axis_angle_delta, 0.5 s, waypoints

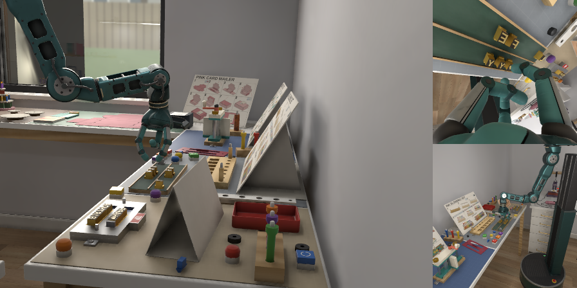R 447 1 70, -17 -39 -90, -36 -83 43, 32, tips 0 30 107, 19 11 153, -18 10 153. Base. Camera 282 -1251 372, 27 94 -20, 96 -27 4

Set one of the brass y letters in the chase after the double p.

position: 1.0 2.9 -1.6; rotation: 0.43 -0.52 0.74 0.9; gripper: 3.1; thumb: 0.0 0.0 -0.1; index: 0.0 0.0 0.1; middle: 0.0 0.0 0.0
